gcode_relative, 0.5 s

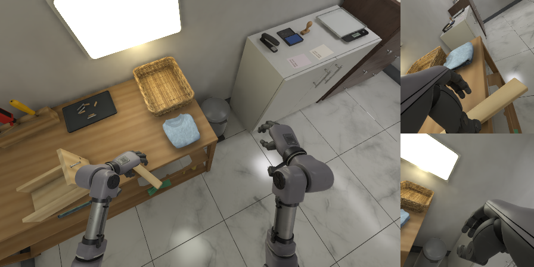R 470 -227 1023, 38 19 -90, 91 6 40, 23, tips 15 28 124, 22 66 125, 5 66 125, -11 40 66, -27 38 60. L 394 272 842, 0 0 -100, -78 63 0, 52, tips 15 -13 124, 23 -80 126, 5 -80 126, -14 -80 122, -35 -81 109. Base. Head 0 66. Camera 220 0 1608, 41 0 -91, 0 -100 0

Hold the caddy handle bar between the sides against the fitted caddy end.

T1 G91 G1 X0.0 Y0.0 Z0.0 A0.0 B0.0 C0.0 S24.0
T2 G91 G1 X-68.2 Y-9.3 Z29.1 A-6.8 B5.0 C12.0 S34.6
T2 M100 (thumb) 0.1 -14.3 -2.0
T2 M100 (index) -0.3 8.0 -1.0
T2 M100 (middle) 0.0 6.1 -1.0
T2 M100 (ring) 0.4 6.4 0.0
T2 M100 (little) 1.1 6.0 0.0
